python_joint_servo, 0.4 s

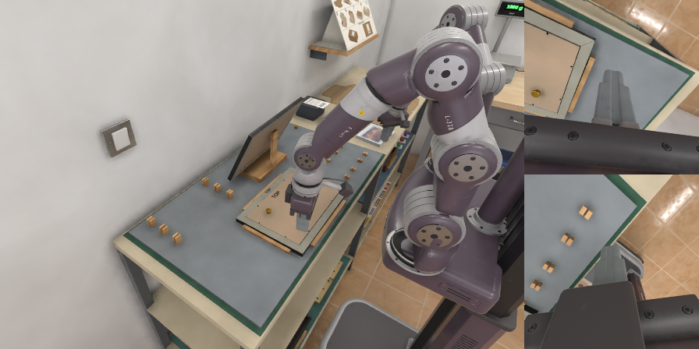R joints 42 11 22 123 1 15 -2, 300 -399 120, 11 -9 -99, -65 -76 0, 0. L joints 15 1 17 128 0 35 0, 313 256 180, -1 0 -100, -26 97 0, 0. Torso joints 765. Base. Camera 95 747 758, 45 -64 -62, -82 -58 0
right.servo_j([0.725, 0.193, 0.388, 2.150, 0.018, 0.266, -0.034])
right.gripper.move(0.000)
left.servo_j([0.263, 0.010, 0.289, 2.237, 0.004, 0.617, -0.003])
left.gripper.move(0.000)
torso.move(0.765)
base.move(0.000, 0.000, 0.000)

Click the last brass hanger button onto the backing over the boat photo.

right.servo_j([0.730, 0.192, 0.391, 2.153, 0.025, 0.262, -0.046])
left.servo_j([0.262, 0.005, 0.289, 2.242, 0.003, 0.615, -0.002])
base.move(-0.014, -0.017, 0.074)
